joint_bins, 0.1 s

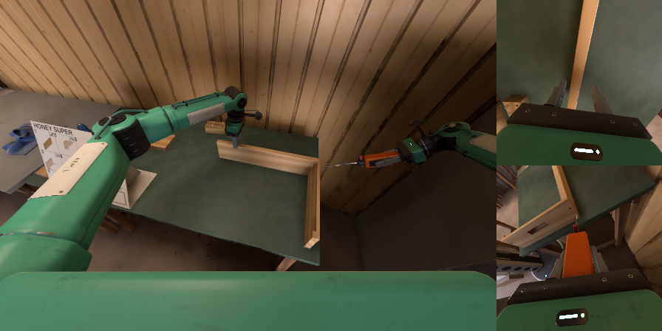R joints 81 75 -98 73 -39 73 -76, 573 -520 958, 12 71 -69, 88 -40 -27, 42. L joints 81 13 -88 64 82 -86 -55, 713 47 936, 0 1 -100, -96 27 1, 51. Torso joints 673. Base. Head 0 50. Camera 133 -3 1459, 64 0 -77, 0 -100 0

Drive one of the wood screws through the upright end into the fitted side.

118 128 131 120 145 130 106 74 128 128 128 128 128 128 128 118 128 128 128 128 128 128
